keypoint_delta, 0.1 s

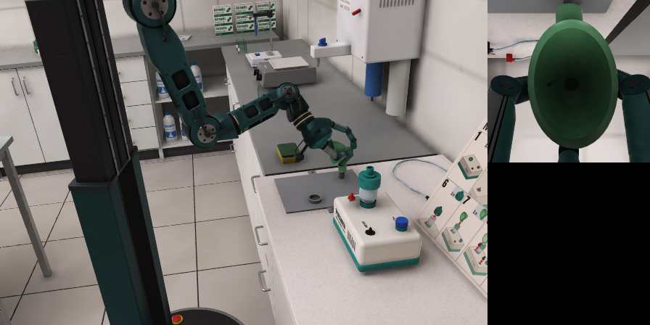R 267 581 1162, 81 57 10, 18 -41 89, 17, tips 0 -15 152, 18 10 152, -12 7 152. Base. Camera 682, -3 46 89, 100 7 0

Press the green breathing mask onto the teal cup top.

R501473473502494511497506485t500514493i482489490m519489488
